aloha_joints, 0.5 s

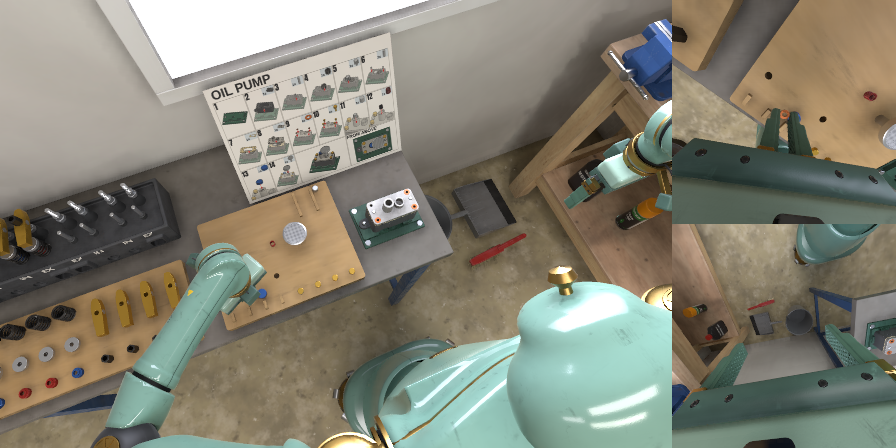R joints 59 93 -39 135 141 -120 84, 309 -381 236, 0 0 -100, 0 100 0, 110. L joints 71 66 -79 113 105 -98 -75, 421 327 68, 0 0 -100, 47 -88 0, 12. Torso joints 327. Base. Camera 189 211 953, 33 -13 -94, -38 -93 0
[1.242, 1.154, -1.379, 1.973, 1.834, -1.717, -1.306, 0.11, 1.023, 1.626, -0.683, 2.349, 2.460, -2.096, 1.465, 1.00, 0.327, 0.000, 0.000, 0.000]

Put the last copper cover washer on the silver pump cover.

[1.380, 0.858, -1.416, 1.939, 1.949, -1.898, -1.082, 0.08, 1.023, 1.626, -0.683, 2.349, 2.460, -2.095, 1.464, 1.00, 0.327, 0.000, 0.000, 0.000]
